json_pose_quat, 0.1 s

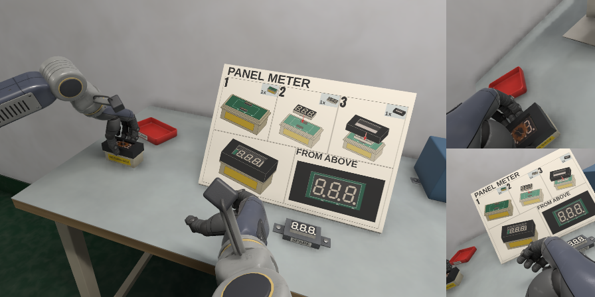R 496 54 120, 2 88 -48, 100 -1 2, 58, tips 15 10 124, 21 83 126, 4 83 125, -12 84 122, -27 85 109. L 529 435 49, 1 1 -100, -93 -36 -1, 41, tips 16 -18 124, 20 -75 125, 3 -74 125, -13 -73 122, -28 -72 109. Base. Camera 265 -189 442, 61 60 -52, 72 -69 6
{"right": {"position": [0.496, 0.054, 0.120], "rotation": [0.354, -0.607, -0.608, -0.369], "gripper": 0.058, "thumb": [0.015, 0.010, 0.124], "index": [0.021, 0.083, 0.126], "middle": [0.004, 0.083, 0.125], "ring": [-0.012, 0.084, 0.122], "little": [-0.027, 0.085, 0.109]}, "left": {"position": [0.529, 0.435, 0.049], "rotation": [0.007, -0.825, 0.566, -0.002], "gripper": 0.041, "thumb": [0.016, -0.018, 0.124], "index": [0.020, -0.075, 0.125], "middle": [0.003, -0.074, 0.125], "ring": [-0.013, -0.073, 0.122], "little": [-0.028, -0.072, 0.109]}, "base": [0.000, 0.000, 0.000]}

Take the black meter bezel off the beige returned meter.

{"right": {"position": [0.495, 0.055, 0.119], "rotation": [0.359, -0.602, -0.605, -0.378], "little": [-0.027, 0.086, 0.109]}, "left": {"position": [0.529, 0.435, 0.054], "rotation": [0.007, -0.825, 0.565, -0.002], "gripper": 0.027, "thumb": [0.020, -0.061, 0.107], "index": [0.020, -0.049, 0.118], "middle": [0.004, -0.061, 0.121], "ring": [-0.012, -0.066, 0.120], "little": [-0.028, -0.071, 0.109]}}
